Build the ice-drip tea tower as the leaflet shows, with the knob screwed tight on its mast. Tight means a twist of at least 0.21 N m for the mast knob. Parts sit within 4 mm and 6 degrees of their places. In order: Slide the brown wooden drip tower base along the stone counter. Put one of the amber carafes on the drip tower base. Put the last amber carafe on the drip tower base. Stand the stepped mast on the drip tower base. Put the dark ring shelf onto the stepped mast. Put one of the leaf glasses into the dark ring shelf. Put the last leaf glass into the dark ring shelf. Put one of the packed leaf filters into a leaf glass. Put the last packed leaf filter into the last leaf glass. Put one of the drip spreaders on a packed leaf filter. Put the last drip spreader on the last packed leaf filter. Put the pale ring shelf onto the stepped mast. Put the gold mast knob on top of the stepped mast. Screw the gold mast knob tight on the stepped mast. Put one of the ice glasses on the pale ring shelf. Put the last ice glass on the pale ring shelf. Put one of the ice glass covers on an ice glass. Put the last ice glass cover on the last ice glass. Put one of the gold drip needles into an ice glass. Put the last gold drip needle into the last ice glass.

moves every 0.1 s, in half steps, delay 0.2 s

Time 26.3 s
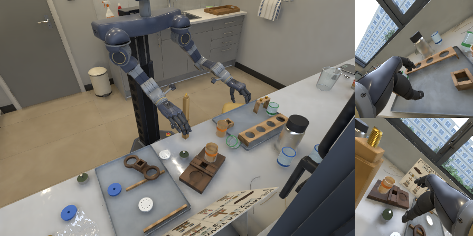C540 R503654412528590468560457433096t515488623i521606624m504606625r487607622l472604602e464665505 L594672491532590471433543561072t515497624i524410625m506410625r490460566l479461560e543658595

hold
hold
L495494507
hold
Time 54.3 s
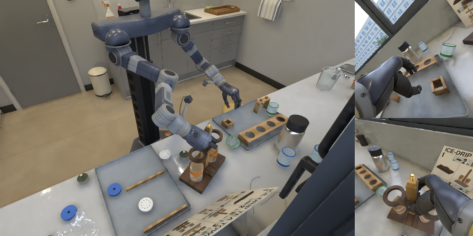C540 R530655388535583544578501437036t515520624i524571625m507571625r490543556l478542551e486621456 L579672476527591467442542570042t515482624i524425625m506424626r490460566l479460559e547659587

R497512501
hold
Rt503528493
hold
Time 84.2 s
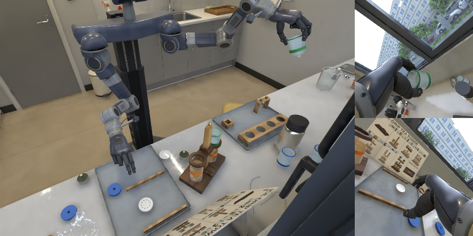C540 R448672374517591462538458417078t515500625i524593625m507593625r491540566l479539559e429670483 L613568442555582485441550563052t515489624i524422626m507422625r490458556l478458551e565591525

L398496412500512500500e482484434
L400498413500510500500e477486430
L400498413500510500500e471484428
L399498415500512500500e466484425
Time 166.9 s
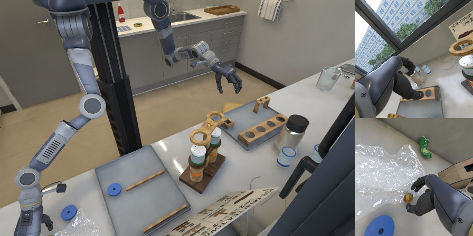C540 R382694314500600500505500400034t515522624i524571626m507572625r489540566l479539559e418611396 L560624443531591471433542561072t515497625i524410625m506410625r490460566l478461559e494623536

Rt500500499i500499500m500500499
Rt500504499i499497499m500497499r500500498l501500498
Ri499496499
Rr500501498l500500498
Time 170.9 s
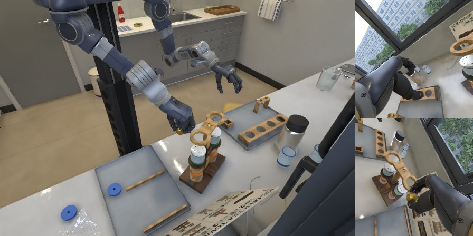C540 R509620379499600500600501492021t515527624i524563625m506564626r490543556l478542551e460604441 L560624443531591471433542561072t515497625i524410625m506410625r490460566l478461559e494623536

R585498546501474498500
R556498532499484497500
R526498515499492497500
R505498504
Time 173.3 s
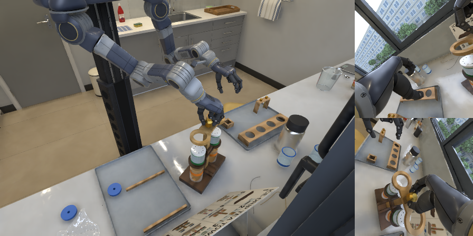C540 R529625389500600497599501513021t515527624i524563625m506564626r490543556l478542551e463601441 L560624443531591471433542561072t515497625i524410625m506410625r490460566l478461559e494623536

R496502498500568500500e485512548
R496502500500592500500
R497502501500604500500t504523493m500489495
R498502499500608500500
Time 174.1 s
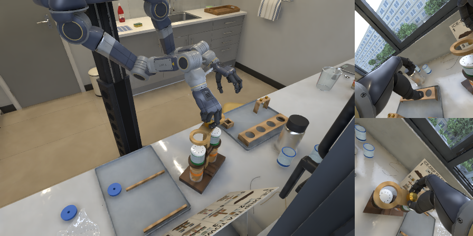C540 R529625389497600501544502410021t515527624i524563625m506564625r490543556l478542551e461600458 L560624443531591471433542561072t515497625i524410625m506410625r490460566l478461559e493623536

R494502498500616500500i497487496m500488495
R494502498500608500500
R496502498499594502500
R496502500499564502500
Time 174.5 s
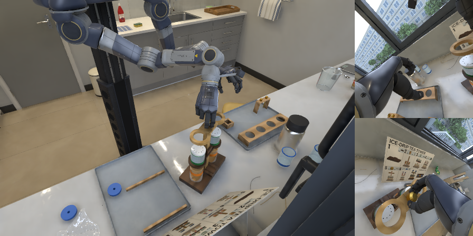C540 R529625389499600502463502407021t515527624i524563625m507564625r490543556l478542551e472587451 L560624443531591471433543561072t515497625i524410625m506410625r490460566l478461559e493623536

R494500500500528500500
hold
hold
hold
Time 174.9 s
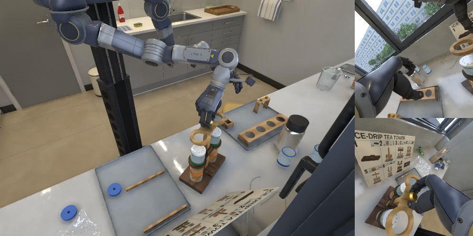C540 R529625388499600502438501421021t515527624i524563626m507564625r490543556l478542551e476579444 L560624443531591471433542561072t515497625i524410625m506410625r490460566l478461559e493623536

R495500502498498499500t502518495i499490497m499491497
R497498503494494498500t501506499i499497499m500497499
R497498501497476497500t500499500i500501500m500501500e488524534
R496498500499454497500t500498500i499502500m500502500
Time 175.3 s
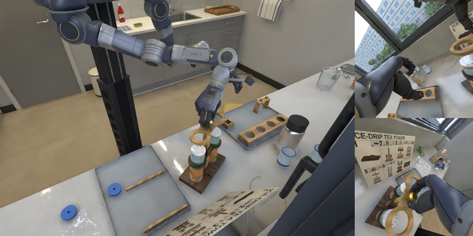C540 R529625389499600500440500420022t515527624i524564626m507564625r490543556l478542551e475581446 L560624443531591471433542561072t515497625i524410625m506410625r490460566l478461559e493623536

R495500502500428500500t499497500i500503500m500503500
R497500501500406500500t499496500i500504500m500504500
R496498500498394499500t499492500i500509500m500508500r500498504l501498502
R496496500498392499500t500495500r500499504l501497504e454552522
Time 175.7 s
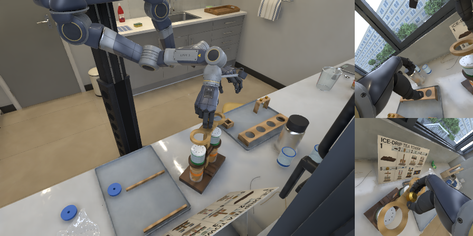C540 R530625389500600501487501401030t515523625i524568626m507568625r490543556l478542551e467593456 L560624443531591471433542561072t515497625i524410625m506410625r490460566l478461559e494624536

R496498498500394500500t500498500i500504500r500498507l500499504
R496498498500394500500l500499503
R496500498498394499500r500500503
R496500498500392500500r500500502l500500502
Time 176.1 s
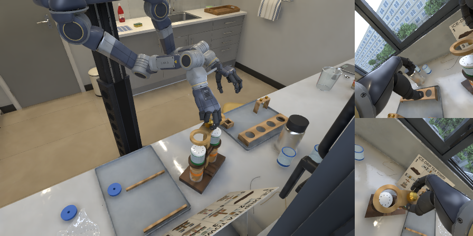C540 R529625389499600501563501423041t515519625i524575626m507575626r490540563l478540555e459602458 L560624443531591471433542561072t515497625i524410625m506410625r490460566l478461559e494623536

R496500498502390501500r500500502l500500502e520492437
R496498498503388499500r500500502
R497498501503384499500l501500502
R497498501503384499500e535454406
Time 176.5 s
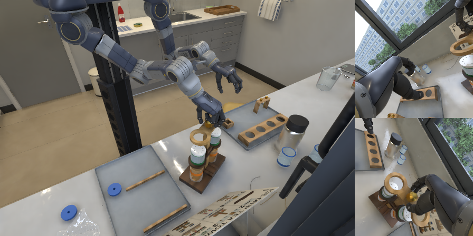C540 R529625389499600499600501494041t515519625i524575626m507575626r490540565l478539558e462602445 L560624443531591471433543561072t515497625i524410625m506410625r490460566l478461559e494623536

R496498498502388501500
R496498500502392501500l500500501
R494498500502402501500t500506500i500493500m500494500
R494496500502420501500
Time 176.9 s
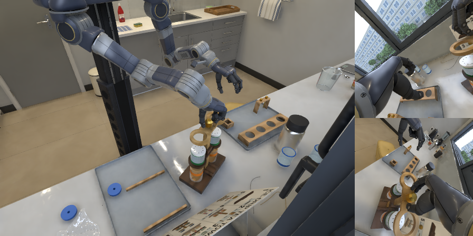C540 R530625389500600499570501571041t515519625i524575626m507575626r490541566l479539559e468591425 L560624443531591471433543561072t515497625i524410625m506410625r490460566l478461559e494624536

R494496500502440501500t500505500i500493500m500494500
R493498501501468498500t500505500i500493500m500494500
Rt500505500i500493500m500494500
Rt500500499i500498499m500494500
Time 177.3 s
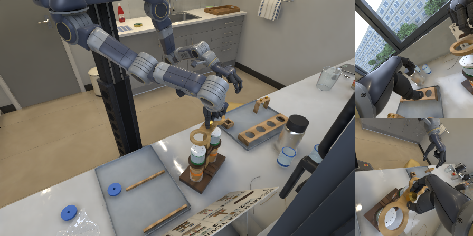C540 R529625389500600500531500595027t515525625i524566626m507567626r490541566l479539560e469580413 L560624443531591471433542561072t515497625i524410625m506410625r490460566l478461559e493624536

R497500501t500505499i499496499m500498499
Rt501512497i499494498m499497498r500500498l500500498
R496498500500506500500t501518496i499492498m499495497r500500497l501500497
R496498500500528500500r500500497
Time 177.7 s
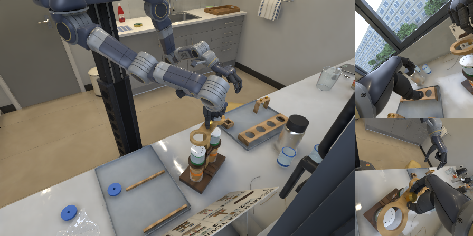C540 R529625389500600500531500595024t515525624i524564626m506565626r490541565l479539559e469580413 L560624443531591471433542561072t515497625i524410625m506410625r490460566l478461559e493624536

R497498501500552500500i499491497m500494497r500500497l501501497e498542547
R497498503500576500500t503515496m500493497r500500497
R497498503500592500500r500500497l500500498
R497498501500602500500r500500497l500500498
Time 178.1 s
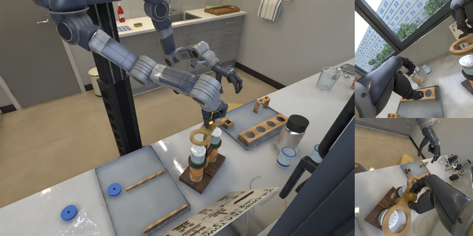C540 R529625389500600500563500577022t513527624i524563626m506565625r490540561l479540555e468590423 L560624443531591471433542561072t515497625i524410625m506410625r490460566l478461559e494624536

R497498501500610500500e475548591
R496498500499614502500t505515496r500501497l500501498
R496498500499614502500
R498498499498612499500e475520576
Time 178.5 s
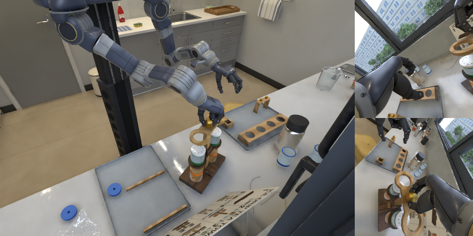C540 R529625389500600501600500506022t514527624i524564626m506565625r490541558l479540553e463601442 L560624443531591471433542561072t515497625i524410625m506410625r490460566l478461559e493623536

R500498500498610499500r499501499l500501499
R499498502499608502500
R499498502499606502500
R500498500497606501500
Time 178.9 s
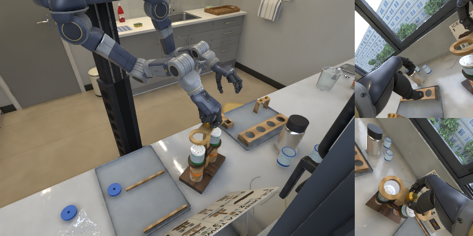C540 R529625389500600501571501430022t515527624i525564626m506565625r490542556l478542551e459603457 L560624443531591471433542561072t515497625i524410625m506410625r490460566l478461559e494623536

R500500500497608501500
R498500499499610502500
R498498499499610502500
R498498499499600502500
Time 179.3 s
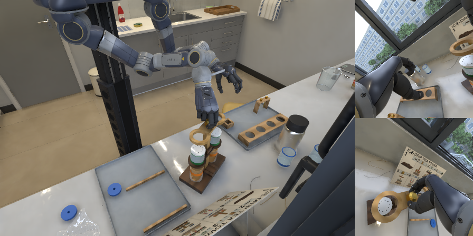C540 R529625389501600501498501400022t515527624i525564626m506565625r490542556l478542551e466595458 L560624443531591471433543561072t515497625i524410625m506410625r490460566l478461559e494623536

R498498499499580502500
R496496498500556500500
R494496500500528500500
hold
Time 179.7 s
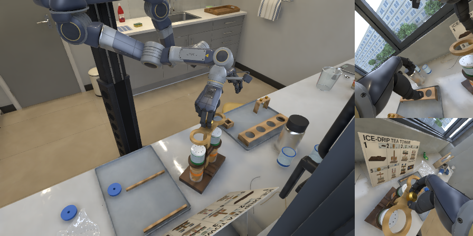C540 R530625389500600500441500420022t515527624i525564626m506565625r490542556l478542551e475581447 L560625443531591471433542561072t515497625i524410625m506410625r490460566l478461559e494623536

hold
hold
hold
Rt504515496i498490497r500501499
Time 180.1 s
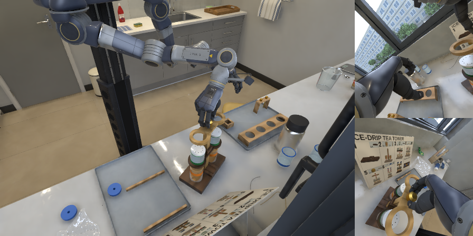C540 R529625389500600500438500422022t515527624i525564626m506565625r490542556l478542551e475580446 L560624443531591471433542561072t515497625i524410625m506410625r490460566l478461559e493623536

R494498498
hold
hold
R496496500500498500500t503513497i498492498m500495499
R496498500500492500500t501505499i499496499m500498499e499500508
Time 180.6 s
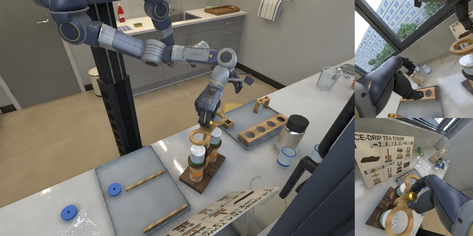C540 R529625389500600500438500422022t516527624i525564626m506564625r490543556l478542551e475580446 L560624443531591471433542561072t515497625i524410625m506410625r490460566l478461559e493623536

R496498500500476500500t500499500i500501500m500501500e489516526
R496498500500454500500t500498500i500502500m500502500
R496498500501428498500t499498500i500503500m500503500
R496500500501406498500t499497500i500503500m500504500
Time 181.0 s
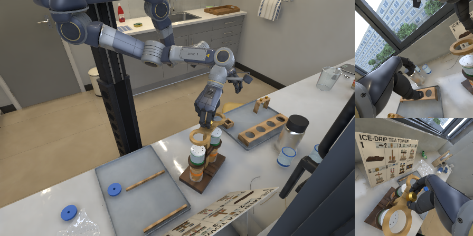C540 R529625389500600500454500411026t516525625i524566626m506566625r490543556l478542551e473585452 L560625443531591471433542561072t515497625i524410625m506410625r490460566l478461559e493623536

R496500500500396500500t499494500i500508500m500507500r500500503l500498502
R496498498497396501500t500496500r500499504l501498503e458548524
R496498498498396499500m500504500r500498507l501498506
R496500498500396500500
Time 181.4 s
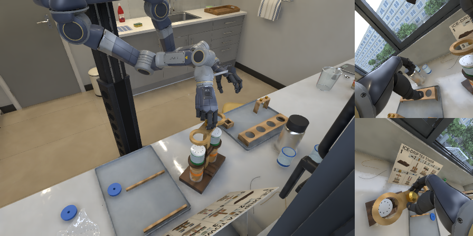C540 R529625389500600500527500404038t515520625i524573626m506573625r490542558l478540553e462598460 L560624443531591471433543561072t515497625i524410625m506410625r490460566l478461559e494623536

R496500498500396500500i499500500r500500503l500500503
R496500498500392500500r500500502l500500502
R496500500502390501500r500500502l500500502
R496498500503388499500e529480425
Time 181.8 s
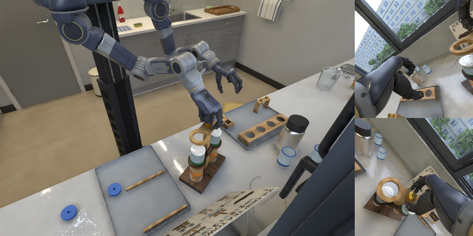C540 R529625389499600499588500452040t515519625i524574626m506574625r490541564l478539558e460603454 L560624443531591471433542561072t515497625i524410625m506410625r490460566l478461559e494623536

R496498500503384499500r500500501
R497498501503384499500
R496500500502386501500
R496498500502392501500e525438404
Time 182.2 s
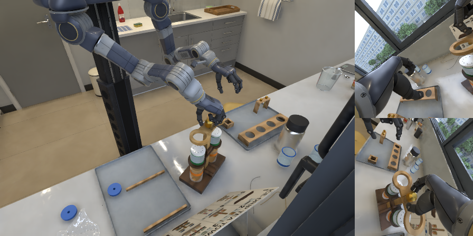C540 R529625389500600499594500535040t515519625i523574626m506574625r490541565l478539559e465598436 L560624443531591471433543561072t515497625i524410625m506410625r490460566l478461559e494623536

R494498500502400501500t500505500i500494500m500496500
R494496500502418501500m500495500
R494498500502438501500t500505500i500493500m500495500
R495498502500466500500t500505500i500493500m500495500
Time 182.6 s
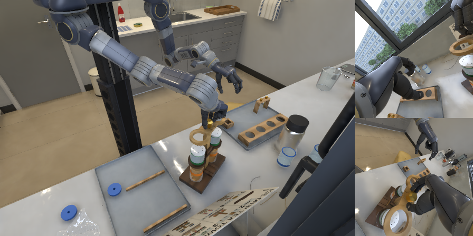C540 R529625388500600500545501589033t515523625i523570626m506571625r490541565l478539560e469584417 L560624443531591471433543561072t515497625i524410625m506410625r490460566l478461559e493624536

Rt500505500i500493499m500495500
Rt500505500i500498499m500495500
Rt500501500i500497499m500499500
Rt500507498i499495499m500498499
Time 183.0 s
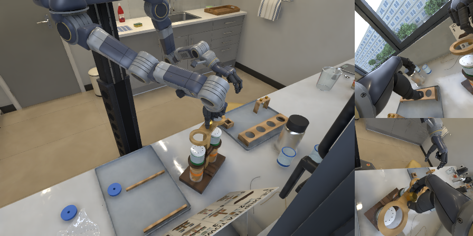C540 R529625389500600499531501595024t515526625i524565626m506566626r490541565l478539560e469580413 L560624443531591471433542561072t515497625i524410625m506410625r490460566l478461559e493624536

R496498500500504500500t501512497i499492499m500495498r500500497l501500497
R496498500501524498500i499493498
R497498501501548498500r500500497
R497498501500574500500r500500497l501500498e494552562
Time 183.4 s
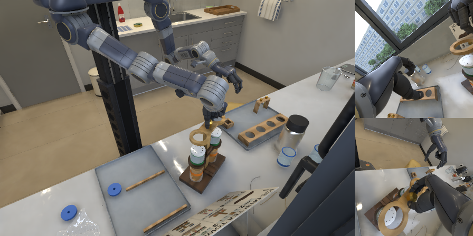C540 R529625388500600500539500592023t515527625i524564626m506566625r490541563l479539557e469583416 L560624443531591471433542561072t515497625i524410625m506410625r490460566l478461559e493624536

R497498503500592500500l501501498
R495500502500602500500t502512497i499493498m500495498r500500497l500500498
R496498500500610500500t503513496m500494497l500500498e478550590
R498498499500614500500t503515496i498492498r500501497l500500498
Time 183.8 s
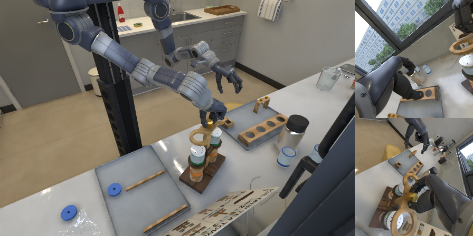C540 R529625389500600500587500550023t514527625i524564626m506566625r490541560l479540555e466596432 L560624443531591471433542561072t515497625i524410625m506410625r490460566l478461559e493623536

R498500499499614502500l500501498
R496498498499612502500r500501498e474518578
R496498500498610499500t503514496r500501498l500501499
R497498501498608499500i499491497m499493498l500501499
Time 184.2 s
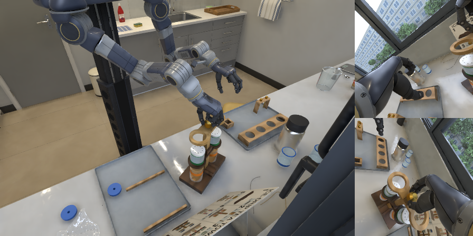C540 R529625389500600501594501466022t515528624i524564626m507566625r490542557l479540552e461603451 L560624443531591471433542561072t515497625i524410625m506410625r490460566l478461559e494623536

R499498502499606502500
R500498500499606502500
R500498500499604502500
R497498501499604502500
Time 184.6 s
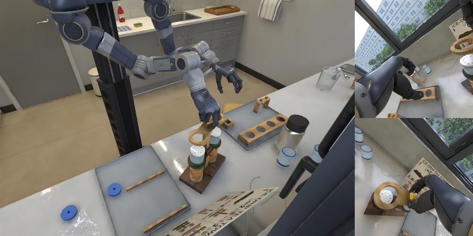C540 R529625389500600501540501408022t515528624i524564625m506565625r490542556l478541551e461600460 L560624443531591471433542561072t515497625i524410625m506410625r490460566l478461559e494623536

R498498499499608502500
R496498498499604502500
R496498498498586499500
R496496498498562499500
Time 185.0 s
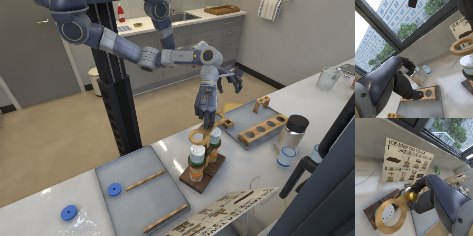C540 R529626389500600500463500407022t515527624i524563625m506565625r490542556l478541551e471587453 L560624443531591471433542561072t515497625i524410625m506410625r490460566l478461559e494623536

R494496500500532500500
hold
hold
hold
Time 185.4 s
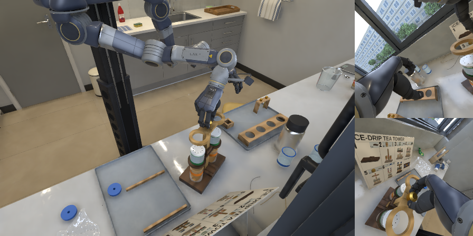C540 R529625389500600500438499422022t515527624i524563625m506565625r490542556l478541551e475580446 L560624443531591471433542561072t515497625i524410625m506410625r490460566l478461559e493624536

hold
Ri498492498m500495498r499501500
Rt501507499i499496499m500497499
R496498498500494500500t500499500i501500500m500501500r500499500
R496498498500480500500t500498500i500501500m500502500r501499500e493510521
R496498500500462500500t500498500i500503500m500503500
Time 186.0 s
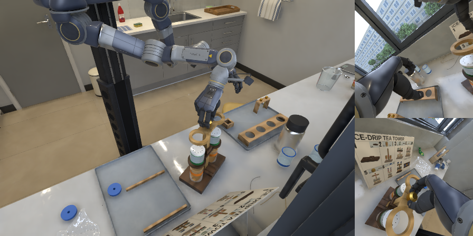C540 R529625389500600500439500421023t515527624i524564626m506565625r490543556l478541551e475581447 L560624443531591471433542561072t515497625i524410625m506410625r490460566l478461559e493623536

R497500503500434500500t500497500i500504500m500504500
R497500503501408498500t500493500i500509500m500507500r500499502l500499501
R496498500501398498500r499499504l501497503
R494498498500396500500t500497500l501498505
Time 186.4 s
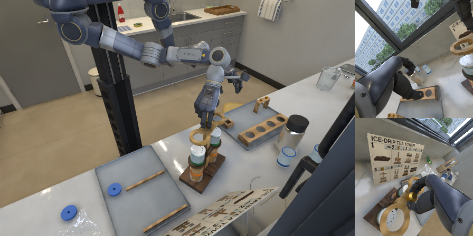C540 R529626389500600501474500404031t515523625i525568626m506570625r491542556l478541551e468591457 L560624443531591471433542561072t515497625i524410625m506410625r490460566l478461559e494624536

R496500498498396499500r500499506
R496500498498396499500l500500503e476528495
R496500500500396500500r500500504
R496498500500394500500r500500502l500500502
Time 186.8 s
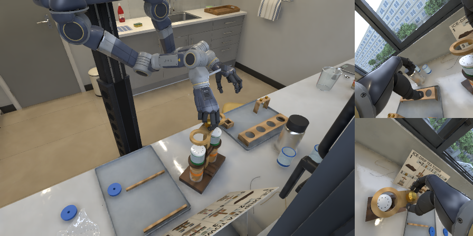C540 R529626389500600500550500413041t515519625i524574626m506574625r490540563l479539556e460601460 L560624443531591471433542561072t515497625i524410625m506410625r490460566l478461559e494623536

R498498499500394500500i499500500r500500502
R498500499503390499500l500500502e526486426
R496500498503386499500
R497498501503384499500
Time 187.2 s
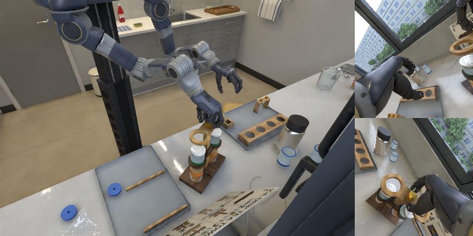C540 R529625389499600499597501475041t515519625i524575626m506574625r490540566l479539558e462601448 L560624443531591471433543561072t515497625i524410625m506410625r490460566l478461559e493623536

R497500501502386501500e532448401
R496498500502390501500
R495496502502396501500t500505500i500495500m500496500
R493498501502418501500i500494500m500495500
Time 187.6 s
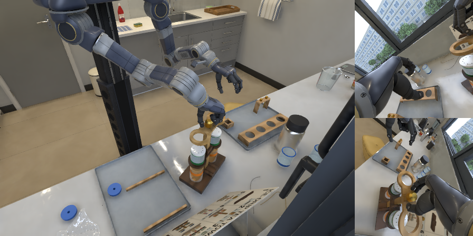C540 R529626389500600499582501557041t515519625i523575626m506574625r490540566l478539560e468592428 L560624443531591471433542561072t515497625i524410625m506410625r490460566l478461559e493623536

R494498500503446499500t500505500i500494500m501495500
R494498500501472498500t500505500i500494500m501495500
R496498500500492500500i500494500m500495500
Rt500505500i500493500m500495500
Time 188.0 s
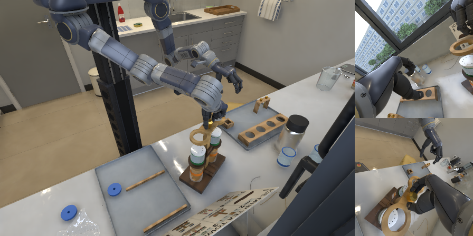C540 R529625388500600500541500591029t515524625i523568626m506569625r490540566l478539560e469583416 L560624443531591471433543561072t515497625i524410625m506410625r490460566l478461559e493623536

Rt500502499i500498499m500499499
Rt500508498i500497499m500498499r500500499l501500499
R496498500500504500500t501514496i499494498m500496498r500500497l501500497
R496498500500520500500t501515496i499492498m499494498
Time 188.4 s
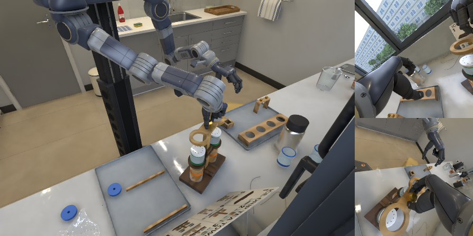C540 R529625388500600500539500592025t515525625i524565626m507566625r490540566l478539560e469582416 L560624443531591471433543561072t515497625i524410625m506410625r490460566l478461559e493623536

R497498503500540500500r500500497l501500497
R497498503500568500500i499492498m500493498r500500497e494546562
R497498503498592499500r500500497l501500498
R497498501500606500500r500500497l500500498
